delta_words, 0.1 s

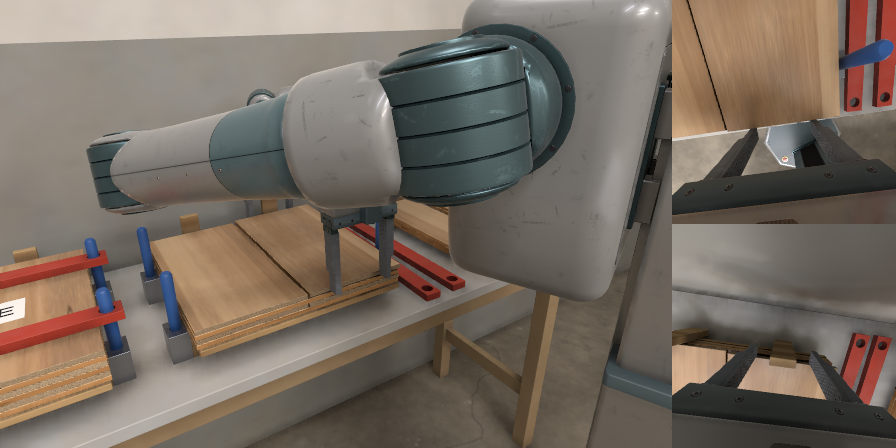R -178 422 1099, -1 100 2, 86 0 51, 96. L 36 424 742, 2 100 -2, 86 -1 51, 96. Base. Camera 524, -1 39 92, 100 2 0

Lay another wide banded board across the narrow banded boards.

R down 4 near 6 tipnear 1 tipright 1 close 1 L left 6 down 2 away 7 tipaway 1 tipleft 1 close 1 B500500500
